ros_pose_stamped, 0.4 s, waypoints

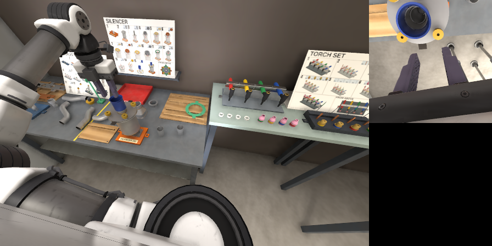R 589 379 318, 0 0 -100, 15 -99 0, 35. Base. Head 11 49. Camera 247 16 609, 65 13 -75, 20 -98 0
pose: {position: {x: 0.5894, y: 0.3794, z: 0.3179}, orientation: {x: -0.997, y: -0.074, z: 0.001, w: 0.000}}
gripper: {position: 0.0351}
base: {forward: 0.0000, left: 0.0000, turn_left: 0.000}
head: {pan: 0.199, tilt: 0.848}

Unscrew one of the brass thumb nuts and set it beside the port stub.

pose: {position: {x: 0.5881, y: 0.3597, z: 0.2476}, orientation: {x: -0.997, y: -0.078, z: 0.001, w: 0.000}}
head: {pan: 0.198, tilt: 0.848}
